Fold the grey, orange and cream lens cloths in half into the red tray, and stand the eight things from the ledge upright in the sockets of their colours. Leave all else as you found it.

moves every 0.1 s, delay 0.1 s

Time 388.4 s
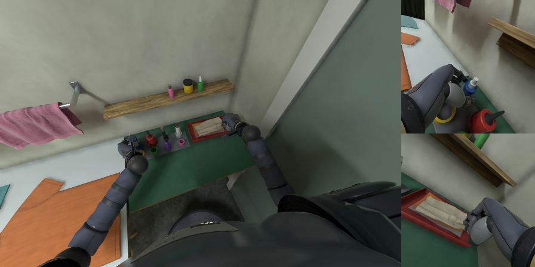C554 R533645368481591537473459587000t521544580i518548624m506544574r490540566l477539559e579630258 L416644344501553585600499499016t515474624i515431626m507455562r490457556l478458551e412627228

L501504500e499499501
hold
L500501499
hold
hold
hold
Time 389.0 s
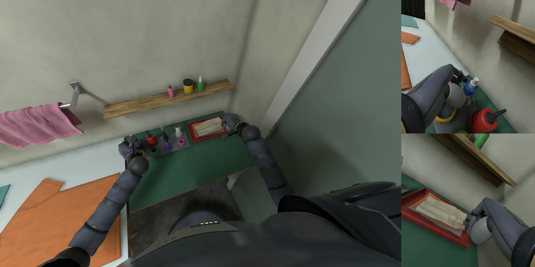C554 R533645368481591537473459587000t521544580i518548624m506544574r490540566l477539559e579630258 L416646343501553585600500499016t515474624i515431626m507455562r490457556l478458551e412627228

L500501500t500495499i500505499
Lt499500500i500501500
Lt500502500i500498500
Lt500503500i500497500
Lt500503500i500496500
Lt500507500i500493500m500501503r500501502l500501501
Lt500508500i500493500m500501507r500500504l500500503
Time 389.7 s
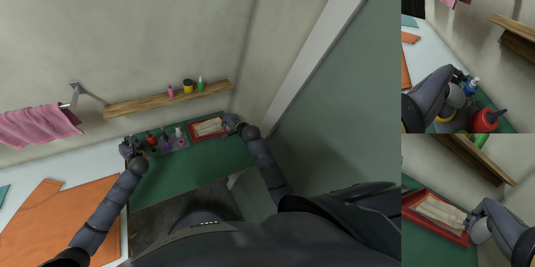C554 R533645368481591537473459587000t521544580i518548624m506544574r490540566l477539559e579630258 L416646343501553585600499499022t515478625i515427626m507455562r490457556l478458551e412627228

Lm500501509r500502506l500501503
Lr500501503l501502506
Lt500501500m500500505r500500502
Lr500500502l500500503
Ll501500502
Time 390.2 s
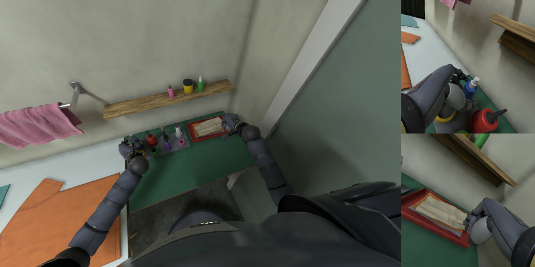C554 R533645368481591537473459587000t521544580i518548624m506544574r490540566l477539559e579630258 L416646343501553585600499499032t515485625i515421626m507457573r490458562l478461558e412627228

Lr500500502
Lr500500502l501500501
hold
Lr500501501
Lr500501501
L500499496
L500498489
L500494480
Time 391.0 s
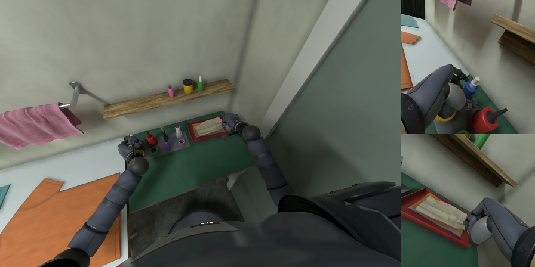C554 R533645368481591537473459587000t521544580i518548624m506544574r490540566l477539559e579630258 L416646342501553585600499499032t515486625i515421626m507457574r490460566l479461559e412627228

L499490473
L503484475499501500500e491495482
L510480486499502500500e493496493
L519476497499504501500e500500505
L526473504499504501500e507504513
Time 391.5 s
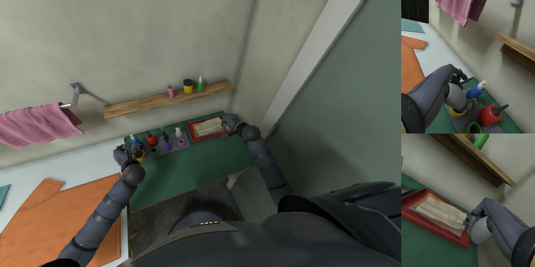C554 R533645368481591537473459587000t521544580i518548624m506544574r490540566l477539559e579630258 L419638332503554584600500497032t515486625i515421626m507457574r490460566l479461559e408626220

L532471508499504500500e513506521
L535469511500504500500e517507527
L535469513499505500500e519506530
L533470513499505500500e520504531
L530470514499504500500e519501532
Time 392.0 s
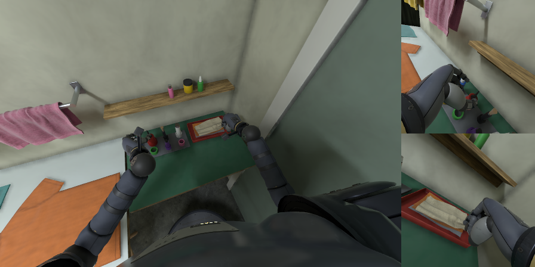C554 R533645368481591537473459587000t521544580i518548624m506544574r490540566l477539559e579630258 L436622337509555583599500489032t515486625i515421626m507457574r490460566l479461559e415628231

L528469514499504500500e519499534
L525468516499504500500e518496536
L524467518500504500500e518493537
L523467520500504500500
L523469521499505500500
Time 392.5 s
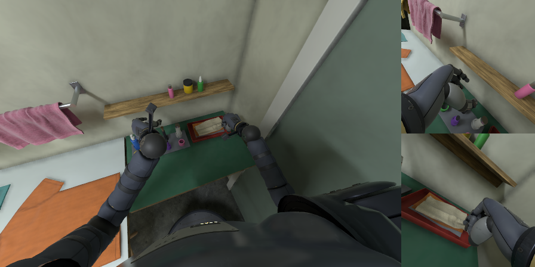C554 R533645368481591537473459587000t521544580i518548624m506544574r490540566l477539559e579630258 L451606345515556581598500482032t515486625i515421626m507457574r490460566l479461559e426627250

L522473522499505500500
L520478523499504500500
L517484525499503500500e513486528
L515489528500502500500e510486524
L511494528
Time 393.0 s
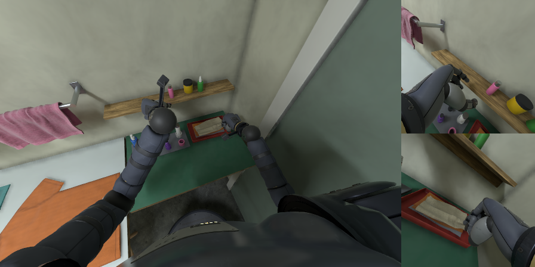C554 R533645368481591537473459587000t521544580i518548624m506544574r490540566l477539559e578630258 L461594358520558579597500475032t515486625i515421626m507457574r490460566l479461559e435620267

L507498524
L503499516
hold
L500499501
hold
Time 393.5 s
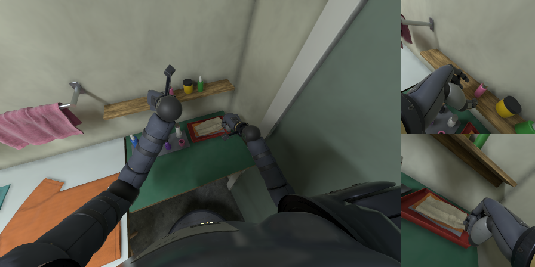C554 R533645368481591537473459587000t521544580i518548624m506544574r490540566l477539559e579630258 L464593367521558579597500475032t515486625i515421626m507457574r490460566l479461559e439616273

hold
L500500501t500495500i500505500
L501500503e496497504
L501500505t500495500i500506500e494495506
L501501506i500503499e495495505
L501500506t500493499i500508499m500500499r500500499l500500499e496495505
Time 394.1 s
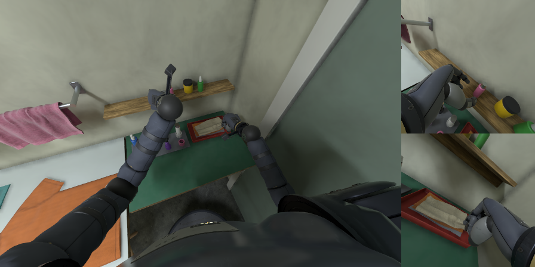C554 R533645368481591537473459587000t521544580i518548624m506544574r490540566l477539559e579630258 L465593368521558579597500475024t515481625i515427626m507457574r490460566l479461559e438615275

L501500505500501500500t500499500i500502500m499500501r500500501l500501500e496495505
L501500505t500495499i500505499m500500499r500500499l500500499e497496504
L501500505t500502500i500497500m500500501r500500501l500500501
L502500505
L502500506
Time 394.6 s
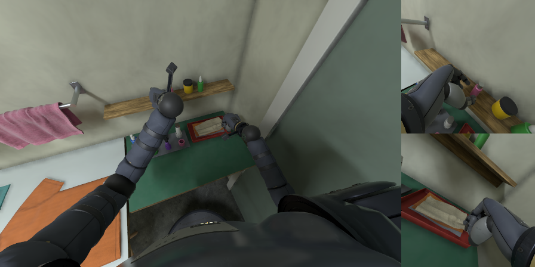C554 R533645368481591537473459587000t521544580i518548624m506544574r490540566l477539559e579630258 L465593371521558579597500474018t515477624i515430625m507457574r490460566l478461559e436613277

L502500506
L501501505
L501500505
L502499505e498495505
L502500506e495494506
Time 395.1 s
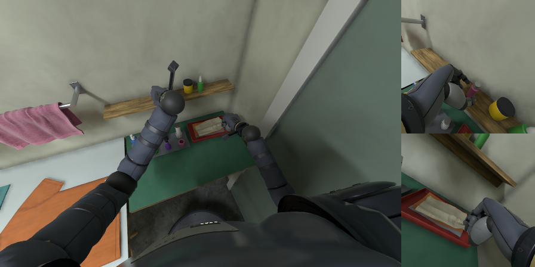C554 R533645368481591537473459587000t521544580i518548624m506544574r490540566l477539559e579630258 L466593374521558579597500474021t515479624i515428625m507457574r490460566l478461560e438612278

L501501506e495494505
L501500505e497495504
L501500505e497495504
Le497497503
L500500501
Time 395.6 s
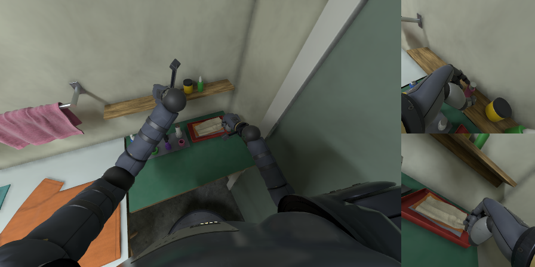C554 R533645368481591537473459587000t521544580i518548624m506544574r490540566l477539559e579630258 L467594377521558579597500474021t515479624i515428625m507457574r490460566l478461560e436609281

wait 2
Lt500498500
Lt500495500i500503500
hold
Lt500496500i500504500
Lt500496500i500503500
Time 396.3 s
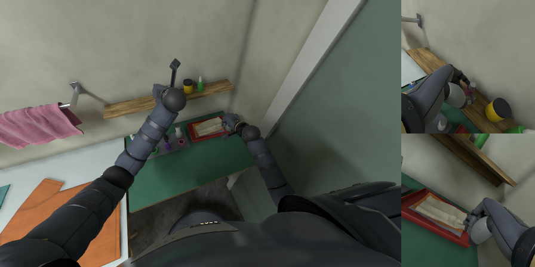C554 R533645368481591537473459587000t521544580i518548624m506544574r490540566l477539559e579630258 L467593377521558579597500474015t515474624i516431625m507457574r490460566l478461560e435608282

Li500504500
Lt500497500
Lt500497500i500504500
Lt500497500i500504500
Lt500496500i500504500
Lt500498499i500502499
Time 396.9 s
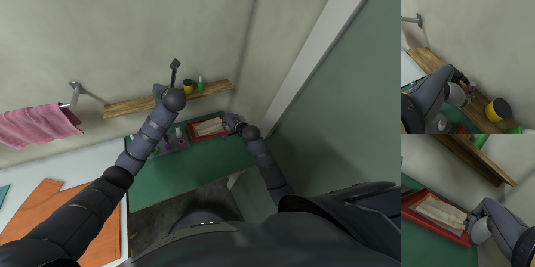C554 R533645368481591537473459587000t521544580i518548624m506544574r490540566l477539559e579630258 L467593377521558579597500474009t515470624i516435625m507457574r490460566l478461560e435608282

Lt500493498i500506498m500500498r500500498l501500498
Lt500491497i501509497m500500497r500500497
Li501508498m500500497l501500497
Lt501491498i501508498m500500497r500500497
Lm500500497r500500497l501500497
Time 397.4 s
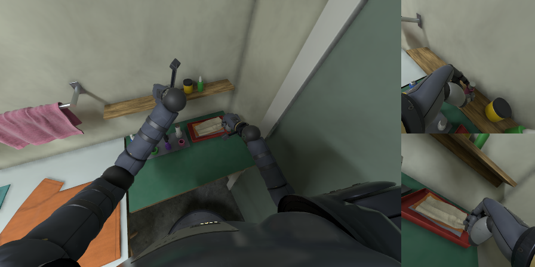C554 R533645368481591537473459587000t521544580i518548624m506544574r490540566l477539559e579630258 L467593377521558579597500474007t515469624i515437625m507457572r490460564l479461558e435608282

Lm500500497r500500497
Lm500500497r500500497l500500498
Lm500500497r500500497l500500498
hold
L500497499m500500497r500499498l500499498
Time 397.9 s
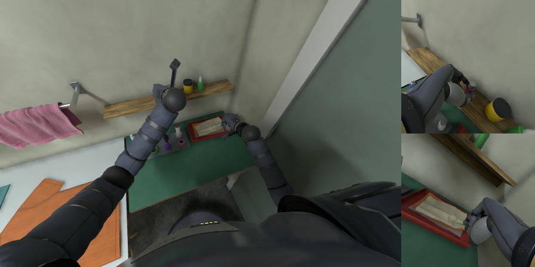C554 R533645368481591537473459587000t521544580i518548624m506544574r490540566l477539559e579630258 L467593377521558579597500474007t515469624i515437625m507456567r490460559l479461554e435608282

L499493496
L498492488501499500500
L497493480501498500500i501509498m500499498r500499499l500499499
L498496473500497500500
L501498470500497500500
